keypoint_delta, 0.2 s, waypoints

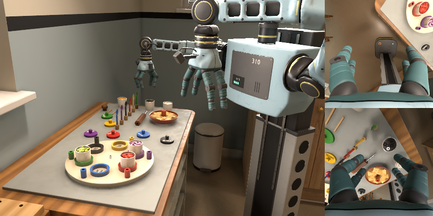R -79 398 1513, 2 100 -3, 79 1 62, 63, tips 18 -40 130, 19 40 131, -19 40 131, -19 -39 131. L 112 227 742, 0 100 0, -46 0 89, 112, tips 19 66 131, 19 -66 131, -19 -66 131, -19 66 131. Base. Camera 561, 1 33 94, 100 -2 0

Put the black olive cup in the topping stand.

R518540533496500501498499513t500500500i500500500m500500500r500500500 L500500500 B500500500
